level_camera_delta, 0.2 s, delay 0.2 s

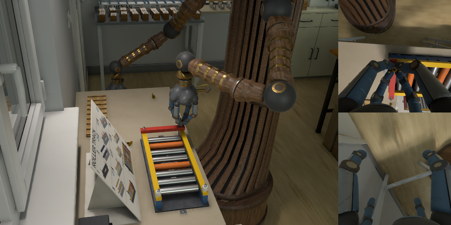R -295 1194 2042, 0 100 0, 55 0 -84, 195, tips 0 -110 179, 109 0 179, 0 109 179, -109 0 179. L 87 861 1374, 0 100 0, 86 0 -50, 13, tips 0 15 178, 16 0 178, 0 -17 178, -16 0 179. Base. Camera 1753, 2 51 86, 100 -3 0

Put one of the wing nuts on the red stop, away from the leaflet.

R500500500i500500500m500500500r500500500 L499508501500500501487t500492496i486499492m501514493r515499492 B500500500
